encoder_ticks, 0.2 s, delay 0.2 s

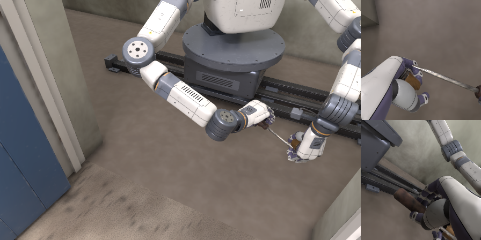R joints 52 46 -77 84 145 -66 -107, 438 -96 168, -16 58 -80, -31 74 60, 18, tips 20 29 125, 20 63 125, 4 61 126, -12 59 121, -28 58 109. L joints 70 5 -92 54 -93 76 -149, 532 -17 110, -69 9 -71, -67 30 68, 11, tips 14 -29 123, 22 -52 99, 3 -58 116, -12 -51 94, -20 -32 80. Torso joints 20. Base. Camera 977 -542 746, -71 22 -67, 29 96 1
2635,2574,1167,3004,3699,1292,830,18,20,29,125,20,63,125,4,61,126,-12,59,121,-28,58,109,2848,2108,997,2659,993,2917,355,11,14,-29,123,22,-52,99,3,-58,116,-12,-51,94,-20,-32,80,20,0,0,2048

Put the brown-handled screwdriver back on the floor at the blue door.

2635,2571,1167,3009,3696,1300,835,3,20,55,116,20,47,120,5,52,122,-12,57,121,-28,58,109,2848,2109,997,2661,993,2917,356,0,12,-34,122,22,-52,98,3,-57,116,-11,-48,91,-17,-33,81,20,0,0,2048
